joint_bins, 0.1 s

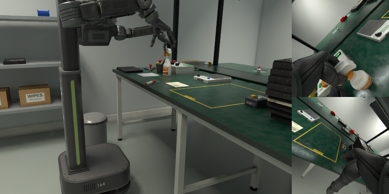R joints 97 136 -83 136 -95 65 -163, 255 -483 1038, 0 1 -100, 97 -26 0, 81, tips 13 -10 103, 18 89 104, 3 90 105, -11 90 102, -24 88 86. L joints 68 35 -58 68 51 -66 25, 690 243 946, -1 0 -100, -100 5 1, 21, tips 13 -22 104, 18 -56 105, 3 -55 105, -11 -52 102, -23 -52 92. Torso joints 716. Camera -255 -1441 1088, 39 88 -27, 91 -41 1

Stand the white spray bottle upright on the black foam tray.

128 128 128 128 128 128 128 255 128 128 128 128 128 128 128 128 128 128 128 128 128 128 128 128 128 128 128 128 128 128 9 129 122 124 128 132 126 128 131 127 128 129 127 128 129 128 128
